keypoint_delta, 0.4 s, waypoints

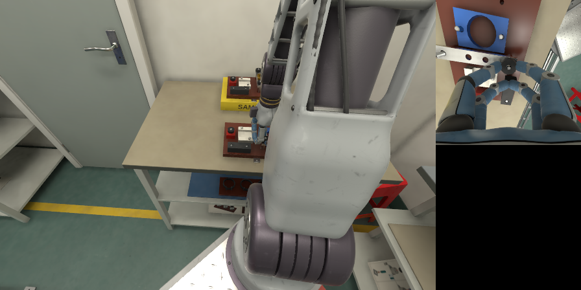R 150 470 460, 0 100 0, 12 1 -99, 21, tips 19 -17 146, 18 19 146, -18 7 143, -18 -6 143. Base. Camera 543, 0 74 67, 100 0 0

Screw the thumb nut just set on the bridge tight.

R500500496494499505509500499t500498500i500501500m500501500r500499500 B500500500
